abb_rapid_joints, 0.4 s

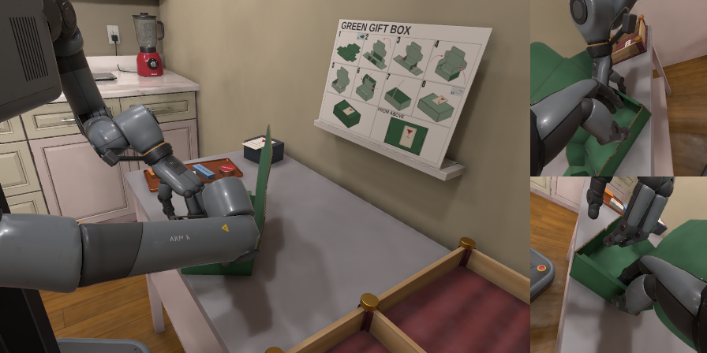R joints 39 39 -59 74 -90 54 111, 495 -41 48, 2 -5 -100, -2 100 -5, 4, tips 16 38 122, 25 58 123, 6 59 123, -14 59 120. L joints 0 24 -54 124 -9 -75 37, 397 6 115, 1 1 -100, -92 40 -1, 40, tips 17 -19 124, 26 -75 125, 6 -75 124, -15 -75 121. Torso joints 761. Base. Camera 559 -601 529, 2 89 -45, 100 0 4
T_ROB_R: MoveAbsJ [39.0,38.8,-58.5,73.7,-89.7,53.8,111.5], vmax, fine, tool0;
T_ROB_R: g_MoveTo 4.0;
T_ROB_R: Set_thumb [15.9,38.0,121.9];
T_ROB_R: Set_index [24.6,58.4,123.5];
T_ROB_R: Set_middle [5.6,58.6,122.7];
T_ROB_R: Set_ring [-13.7,59.1,120.2];
T_ROB_L: MoveAbsJ [-0.2,23.6,-54.5,124.4,-9.0,-74.6,36.9], vmax, fine, tool0;
T_ROB_L: g_MoveTo 39.7;
T_ROB_L: Set_thumb [16.7,-18.9,124.0];
T_ROB_L: Set_index [26.1,-75.4,125.1];
T_ROB_L: Set_middle [5.6,-74.9,124.5];
T_ROB_L: Set_ring [-15.1,-75.3,120.9];
Set_torso [760.5];
Set_base [0.0,0.0,0.0];

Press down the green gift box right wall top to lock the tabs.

T_ROB_R: MoveAbsJ [39.0,38.7,-58.6,73.5,-89.7,53.7,111.4], vmax, fine, tool0;
T_ROB_R: g_MoveTo 0.3;
T_ROB_R: Set_thumb [18.9,57.6,113.7];
T_ROB_R: Set_index [24.6,49.4,120.4];
T_ROB_R: Set_middle [5.6,50.9,119.5];
T_ROB_R: Set_ring [-13.7,56.4,119.2];
T_ROB_L: MoveAbsJ [-1.2,20.8,-57.4,120.3,-15.3,-71.0,40.8], vmax, fine, tool0;
T_ROB_L: g_MoveTo 39.6;
T_ROB_L: Set_thumb [16.2,-18.3,124.1];
T_ROB_L: Set_index [26.0,-75.5,125.1];
T_ROB_L: Set_middle [5.6,-75.5,124.7];
T_ROB_L: Set_ring [-15.3,-75.4,120.9];
